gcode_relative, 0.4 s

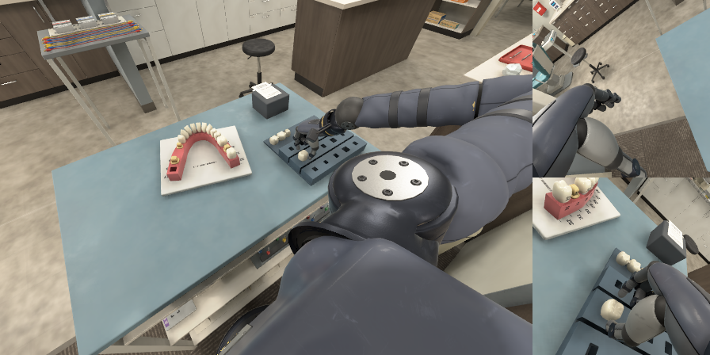R 311 -526 71, 0 0 -100, 97 -25 0, 23, tips 15 20 124, 15 73 126, 6 43 74, -10 40 66, -21 39 59. L 460 240 311, 0 0 -100, -100 0 0, 96, tips 15 12 123, 21 -106 124, 4 -106 125, -13 -107 122, -28 -104 102. Base. Head -52 52. Camera 97 -59 568, 38 -48 -79, -78 -62 0

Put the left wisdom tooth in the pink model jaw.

T1 G91 G1 X-0.1 Y0.3 Z-10.4 A0.0 B0.0 C0.0 S13.2
T1 M100 (thumb) 0.1 4.5 0.0
T1 M100 (index) 0.2 -6.5 0.1
